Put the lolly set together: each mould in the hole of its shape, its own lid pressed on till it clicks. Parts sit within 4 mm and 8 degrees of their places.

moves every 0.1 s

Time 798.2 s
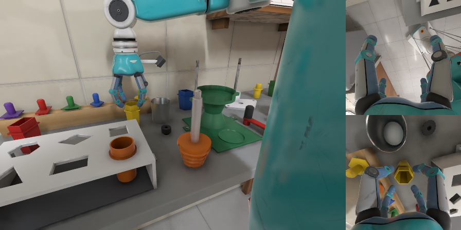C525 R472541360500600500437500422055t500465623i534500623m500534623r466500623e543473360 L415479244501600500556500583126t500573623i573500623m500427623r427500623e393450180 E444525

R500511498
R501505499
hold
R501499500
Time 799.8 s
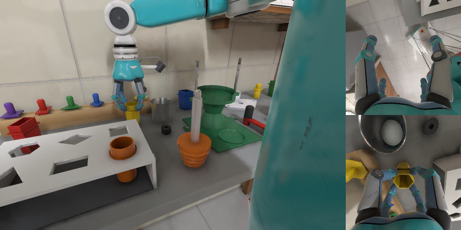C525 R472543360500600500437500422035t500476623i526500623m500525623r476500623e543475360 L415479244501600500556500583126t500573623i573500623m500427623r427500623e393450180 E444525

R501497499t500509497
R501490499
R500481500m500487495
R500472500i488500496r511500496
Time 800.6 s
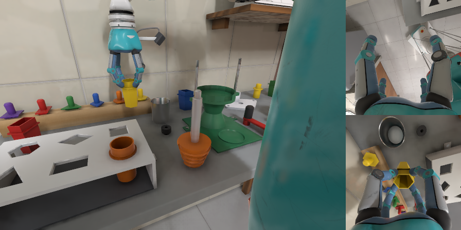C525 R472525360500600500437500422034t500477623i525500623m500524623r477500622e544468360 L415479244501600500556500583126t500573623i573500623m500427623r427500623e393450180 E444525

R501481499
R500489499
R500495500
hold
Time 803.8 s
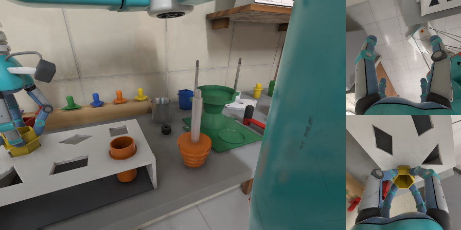C525 R436537310499600499422499438034t500477623i525500623m500524623r477500623e500477345 L415479244501600500556500583126t500573623i573500623m500427623r427500623e393450180 E444525

R501511499m501486494
R501509499m501486494
R501505500m501486495
Rm501486495
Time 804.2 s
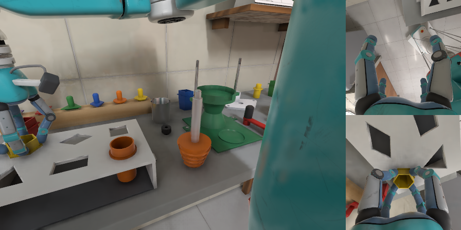C525 R436541310499600499422499438034t500477623i525500623m500524623r477500623e500479345 L415479244500600500556500583126t500573623i573500623m500427623r427500623e393450180 E444525

Rm501486495
Rm501486494
Rt500507498i490500497m501490497r509500497
Rt500502499i497500499m500496499r503500499
Rt500499500i501500500m500501500r499500500
Rt500498500i502500500m500502500r498500500
Rt500497500i503500500m500503500r497500500
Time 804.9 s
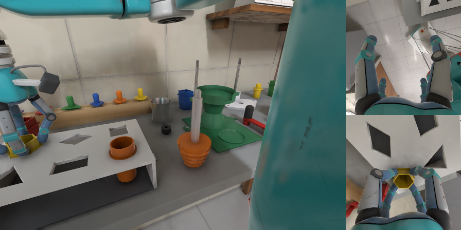C525 R436541310499600499422499438038t500475623i527500623m500526623r475500623e500479345 L415479244501600500556500583126t500573623i573500623m500427623r427500623e393450180 E444525

Rt500496500i504500500m500504500r496500500
Rt500493500i507500500m500506500r493500500
Ri504500500
hold
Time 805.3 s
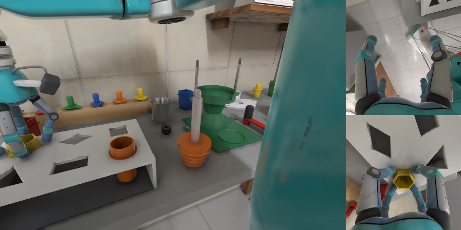C525 R436541310499600499422499438050t500468623i532500623m500531623r469500623e500480345 L415479244501600500556500583126t500573623i573500623m500427623r427500623e393450180 E444525

Ri501500500
R501496499t500496500i504500500m500504500r495500500
R501488499t500496500i505500500m500505500
R500479501500501500500r496500500
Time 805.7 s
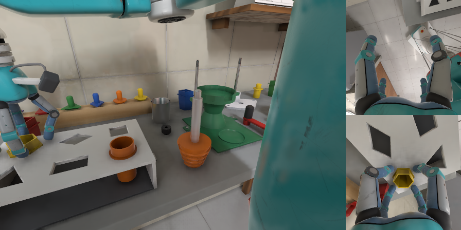C525 R436539310499600499422499438057t500464623i535500623m500535623r465500623e500479345 L415479244501600500556500583126t500573623i573500623m500427623r427500623e393450180 E444525

R495477506500506500500
R490480511500512500500t500499500
R485485517500516500500
R481491521500517500500
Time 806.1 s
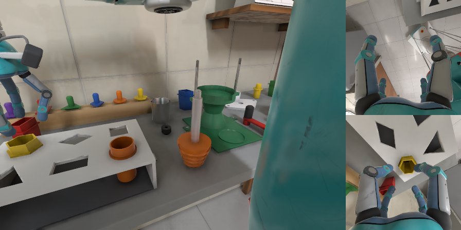C525 R433532313499600499415499448061t500463623i537500623m500537623r463500623e499475344 L415479244500600500556500583126t500573623i573500623m500427623r427500623e393450180 E444525

R480495524500518499500
R480496525500518499500
R480498524500517500500
R480500522501517500500
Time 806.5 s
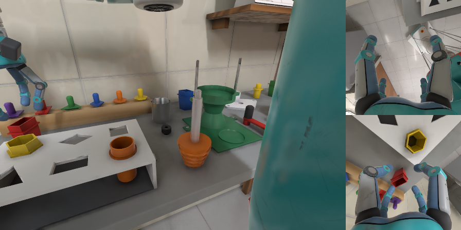C525 R423530325500600499403500475061t500463623i537500623m500537623r463500623e494475341 L415479244500600500556500583126t500573623i573500623m500427623r427500623e393450180 E444525

R483501519501515500500e487498488
R487502515501512500500
R492502510500509501500
R496502506500507501500
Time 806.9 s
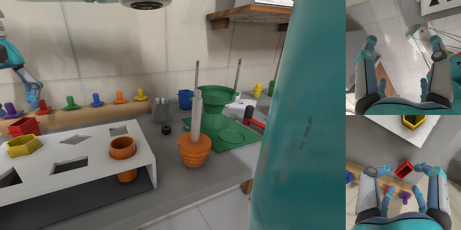C525 R417532332500600500400500494061t500463623i537500623m500537623r463500623e489475336 L415479244500600500556500583126t500573623i573500623m500427623r427500623e393450180 E444525

hold
R500499500
hold
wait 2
R500506499500499500500
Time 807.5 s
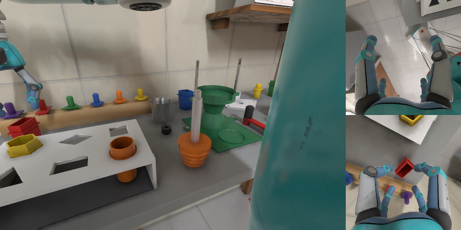C525 R417532333500600500400500497061t500463623i537500623m500537623r463500623e489475336 L415479244501600500556500583126t500573623i573500623m500427623r427500623e393450180 E444525

R500513499
R499518498500498500500
R499519498500498500500
R500516499
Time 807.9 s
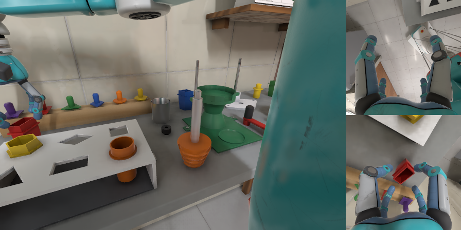C525 R416540332500600500400500495061t500463623i537500623m500537623r463500623e488479335 L415479244501600500556500583126t500573623i573500623m500427623r427500623e393450180 E444525

R501511500
R501505500
R501501499
hold
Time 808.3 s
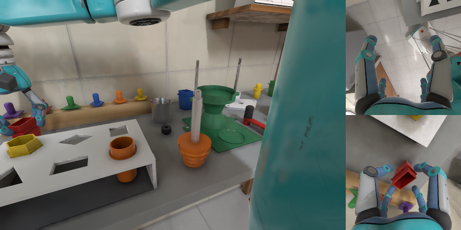C525 R416543332500600500400500494061t500463623i537500623m500537623r463500623e488481334 L415479244501600500556500583126t500573623i573500623m500427623r427500623e393450180 E444525

Rt500504500i496500500m500495500r504500500
Rt500505500
Rt500505500i495500500m500495500r505500500
Rt500505500i496500500m500495500r505500500
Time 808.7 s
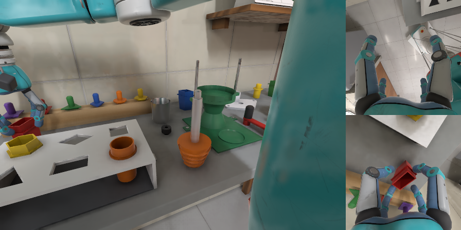C525 R416543332500600500400500494052t500467623i534500623m500533623r467500623e488481334 L415479244501600500556500583126t500573623i573500623m500427623r427500623e393450180 E444525

Rt500505500i496500500m500495500r504500500
Rt500505500i496500500m500495500r504500500
Rt500505500i496500500m500495500r504500500
Rt500505500i496500500m500495500r504500500
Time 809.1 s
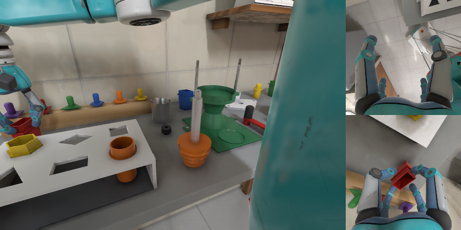C525 R416543332500600500400500494040t500474623i529500623m500527623r471500623e488481334 L415479244501600500556500583126t500573623i573500623m500427623r427500623e393450180 E444525

Rt500505500i499500500m500495500r502500500
Rt500505500i501500500m500494500r499500500
Rt500505500m500494500
Rt500505500m500494500
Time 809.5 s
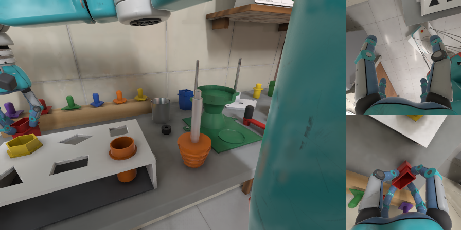C525 R416543332500600500400500494028t500480623i530500623m500521623r471500623e488481334 L415479244501600500556500583126t500573623i573500623m500427623r427500623e393450180 E444525

Rt500505500m500494500
Rt500505500m500494500
Rt500502499i497500499m500496498r503500499
Rt500505497i492500498m500491495r508500498
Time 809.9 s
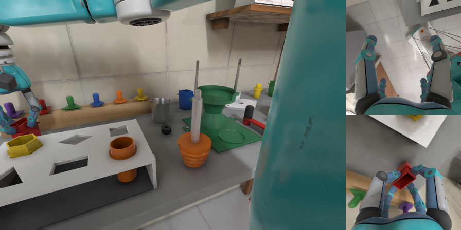C525 R416543332500600500400500494022t500483624i530500623m500518624r471500623e488481334 L415479244501600500556500583126t500573623i573500623m500427623r427500623e393450180 E444525

Rt500508495i487500496m500487493r513500496
Rt500509495i487500496m500486493r513500496
R501497500
R501490500
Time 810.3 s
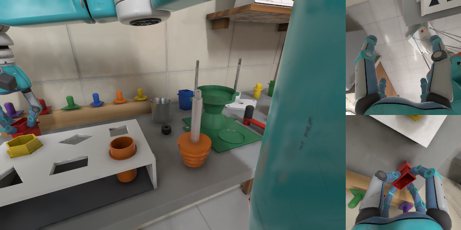C525 R416543332500600500400500494020t500484623i528500623m500517623r473500623e488481334 L415479244501600500556500583126t500573623i573500623m500427623r427500623e393450180 E444525

R500480499
R500472499
R501466499
R501465500
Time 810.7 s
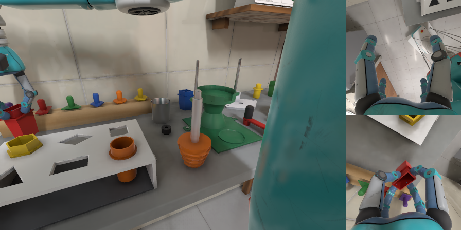C525 R416533332500600500400500494020t500484622i528500623m500517623r473500623e488476335 L415479244501600500556500583126t500573623i573500623m500427623r427500623e393450180 E444525

R501468500e499481500
R501474500
R501480499
R501490499
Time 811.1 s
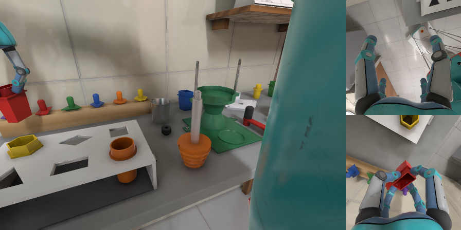C525 R416522332500600500400500495020t500484622i528500623m500517623r473500623e488470335 L415479244500600500556500583126t500573623i573500623m500427623r427500623e393450180 E444525

hold
R501498500
hold
R501498499
R504497497500504500500
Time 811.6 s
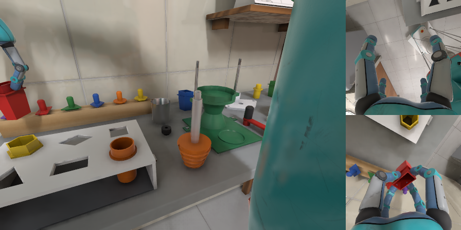C525 R416521333500600500400500495020t500484622i528500623m500517623r473500623e489470335 L415479244501600500556500583126t500573623i573500623m500427623r427500623e393450180 E444525

R508495494501508500500
R514494490501513500500
R520493486500517500500
R525493483500519500500
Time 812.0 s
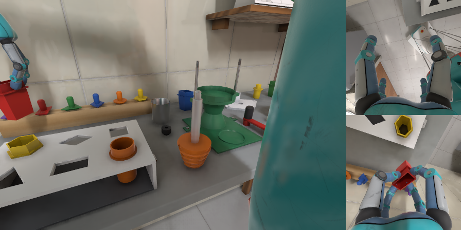C525 R421520329500600501401500513020t500484622i528500623m500517623r473500623e493469340 L415479244501600500556500583126t500573623i573500623m500427623r427500623e393450180 E444525

R528494482500519500500
R529494480500519500500e520496515
R529494480500519500500e519492513
R529495480500520500500e516493511
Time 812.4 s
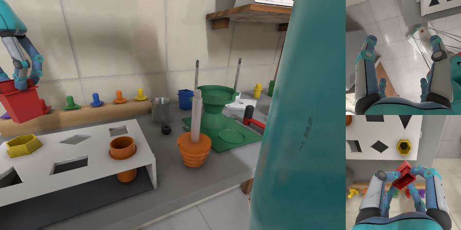C525 R433517320499600501408499540020t500484622i528500623m500517623r473500623e501466346 L415479244501600500556500583126t500573623i573500623m500427623r427500623e393450180 E444525

R528496480500520501500e515496510
R528498480500520500500e513498508
R528497480500520500500e511499507
R529499480500520500500e512500507
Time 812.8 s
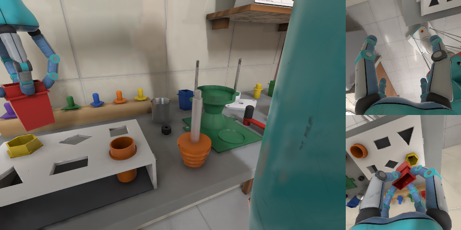C525 R445517312499600502424498565020t500484622i528500623m500517623r473500623e507465349 L415479244501600500556500583126t500573623i573500623m500427623r427500623e393450180 E444525

R528500480500519501500e509500505
R528501479499519501500e508499504
R526502481499519500500e508498504
R522504484500518500500
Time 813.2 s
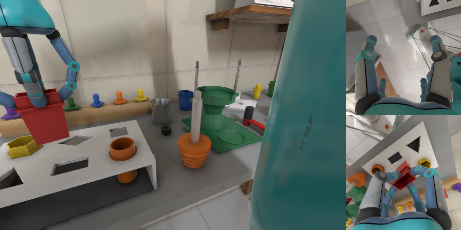C525 R455518304498600502442497582020t500484622i528500623m500517623r473500623e511465351 L415479244501600500556500583126t500573623i573500623m500427623r427500623e393450180 E444525

R516506488500515500500
R510506493500511500500
R506507496500507500500
R503503498500504500500
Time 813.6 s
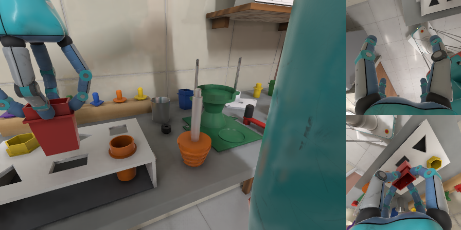C525 R461520300498600503460497592020t500484622i528500623m500517623r473500623e511465352 L415478244501600500556500583126t500573623i573500623m500427623r427500623e393449180 E444525

R501500499
hold
hold
hold
R502508499
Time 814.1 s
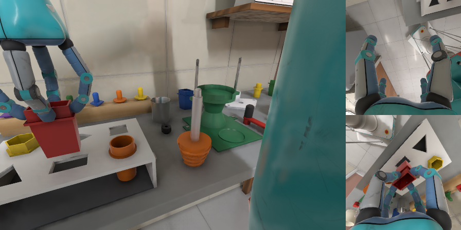C525 R462520300499600503462497592020t500484622i528500623m500517623r473500623e511465352 L415478244501600500556500583126t500573623i573500623m500427623r427500623e393449180 E444525

R502518499
R502524500
R501526500
R501523499500501500500
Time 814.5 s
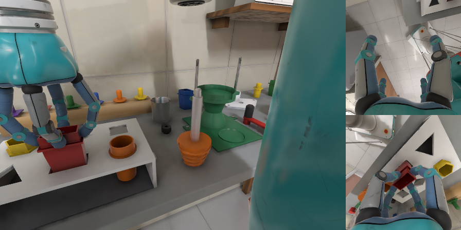C525 R462532300499600503462497592020t500484622i528500623m500517623r473500623e511471352 L415478244501600500556500583126t500573623i573500623m500427623r427500623e393449180 E444525

R500518499
R500514500
R501513500
R501511499
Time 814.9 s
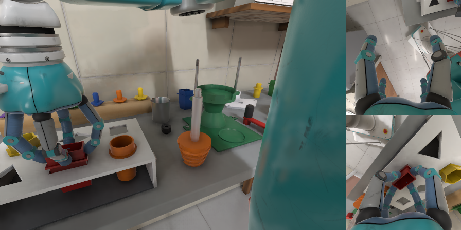C525 R462539300499600503462497593020t500484622i528500623m500517623r473500623e510475352 L415478244501600500556500583126t500573623i573500623m500427623r427500623e393449180 E444525

R501509499
R501505499
Rt500507497
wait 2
Rt500504498i494500498m500493497r506500498
Rt500500499i499500500m500499500r501500500
Rt500499500i501500500m500502500r499500500
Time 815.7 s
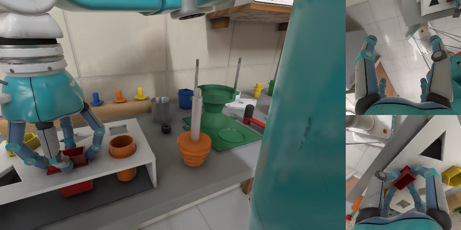C525 R462540299499600503462497593022t500483622i529500623m500518623r472500623e510477352 L415478244501600500556500583126t500573623i573500623m500427623r427500623e393449180 E444525

Rt500497500i503500500m500503500r497500500
R501500500t500496500i504500500m500504500r496500500
Rt500488500i508500500m500512499r491500500
Rt500486500i510500500m500517499r488500500
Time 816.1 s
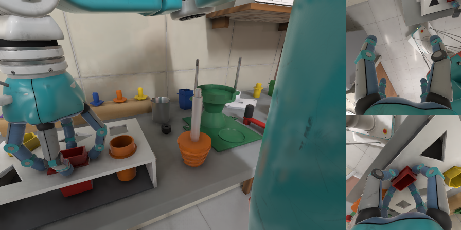C525 R462541299499600503462497593032t500477622i533500623m500523623r468500623e510477352 L415478244501600500556500583126t500573623i573500623m500427623r427500623e393449180 E444525

Rt500488501i506500501m500512500r489500501
Rt500492500i501500500r491500500
Ri496500500r494500500
R500493500t500503500i495500500m500496500r509500500
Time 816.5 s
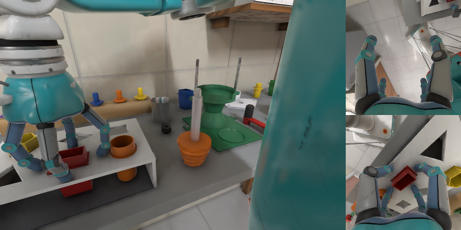C525 R462541300499600503462497593056t500465623i537500623m500535623r457500623e510477352 L415478244501600500556500583126t500573623i573500623m500427623r427500623e393449180 E444525

R501481500t500504500i495500500r512500500
R504476506500504500500i495500500r511500500
R510479516499511500500t500502500i496500500r505500500
R515485528499516499500t500502500i497500499m500496499r503500499
